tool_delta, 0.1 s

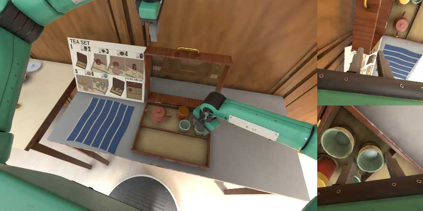R 185 656 275, -1 100 -1, 61 -1 -79, 59. L -20 299 475, 3 99 14, -21 14 -97, 28. Base. Camera 1507, -2 85 52, 100 2 0

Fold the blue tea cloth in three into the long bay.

R500500496500500500509 L497502502 B500500500
